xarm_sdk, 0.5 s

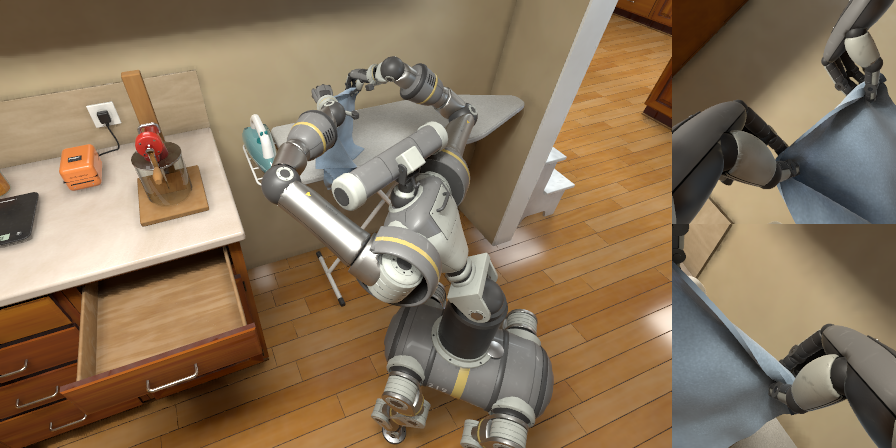R 616 -461 1099, 35 -13 -93, 87 -31 38, 0, tips 13 35 103, 18 48 106, 3 45 105, -10 41 102, -23 42 92. L 659 -331 1119, 42 -54 -73, -40 61 -68, 0, tips 12 -33 104, 14 -45 105, 6 -38 53, -9 -36 47, -18 -35 42. Camera 137 764 1768, 28 -65 -71, -92 -40 0
right.set_servo_cartesian([615.8, -460.7, 1099.3, 157.9, 0.1, 70.2])
right.set_gripper_position(0)
right.move_thumb(13.3, 35.2, 103.4)
right.move_index(18.3, 47.7, 105.8)
right.move_middle(3.3, 45.3, 104.6)
right.move_ring(-10.3, 40.6, 102.0)
right.move_little(-23.1, 42.4, 92.0)
left.set_servo_cartesian([658.6, -330.8, 1119.0, -136.8, 2.4, -144.5])
left.set_gripper_position(0)
left.move_thumb(12.3, -33.5, 104.3)
left.move_index(13.9, -44.9, 105.4)
left.move_middle(5.6, -37.8, 53.0)
left.move_ring(-8.6, -36.1, 46.7)
left.move_little(-18.3, -35.2, 42.4)

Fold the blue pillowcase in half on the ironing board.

right.set_servo_cartesian([685.7, -485.0, 1042.9, 160.9, 0.2, 70.2])
right.move_thumb(14.8, 52.7, 95.0)
right.move_index(16.8, 35.3, 101.0)
right.move_middle(3.7, 41.2, 102.7)
right.move_little(-23.0, 42.8, 92.0)
left.set_servo_cartesian([724.9, -355.5, 1069.0, -133.6, 1.4, -142.2])
left.move_thumb(14.8, -54.5, 94.6)
left.move_index(17.6, -24.5, 95.4)
left.move_middle(5.6, -37.8, 52.9)
left.move_ring(-8.7, -36.2, 46.4)
left.move_little(-17.8, -34.5, 43.0)
